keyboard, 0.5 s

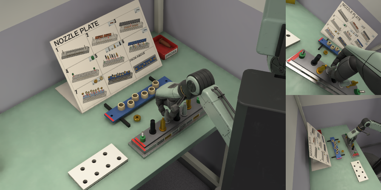R 64 1160 1085, 0 100 0, -66 0 75, 4, tips 20 40 148, 21 71 150, 8 54 76, -13 52 68. Base. Camera 1235, -1 70 71, 100 2 0

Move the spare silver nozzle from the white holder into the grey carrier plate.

> z3 thumb -1 -13 2 index -2 13 3
